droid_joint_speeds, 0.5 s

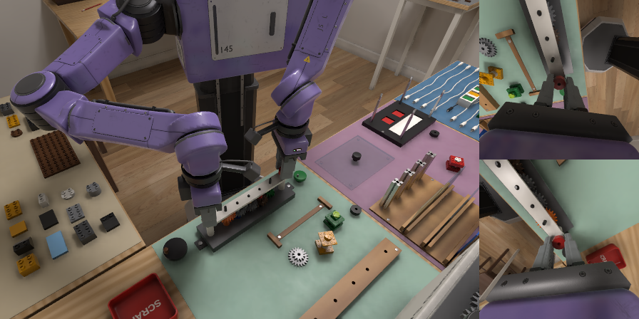R joints 65 52 110 109 -65 -116 -172, 478 -208 895, -1 0 -100, 99 -10 0, 25. L joints 140 -13 35 107 -13 -41 149, 406 -4 891, 0 0 -100, -99 10 0, 23. Torso joints 743. Base. Camera 829 -254 1404, -67 22 -71, 31 95 0

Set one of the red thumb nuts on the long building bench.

[0.00, 0.00, 0.00, -0.01, 0.00, 0.00, 0.00, 1.00, -0.36, 0.40, 0.28, -0.02, -0.78, -0.33, -1.53, 0.65, -0.001, 0.000, 0.000, 0.000]
